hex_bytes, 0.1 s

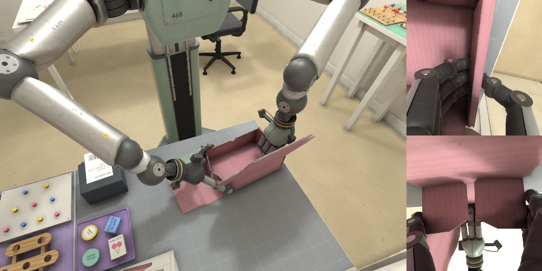R 33 638 394, 74 57 36, -43 -1 90, 126, tips 0 -82 142, 23 77 145, 0 78 144, -23 77 145. L 222 650 465, 0 100 0, 88 0 47, 9, tips 0 13 143, 23 -14 146, 0 -14 146, -23 -15 146. Base. Camera 686, -2 77 64, 100 2 0

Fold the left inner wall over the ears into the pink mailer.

800800800800800800000800800800800800800800800800800800800800800800800800800FF180080080080080F804800800800800800800800800800
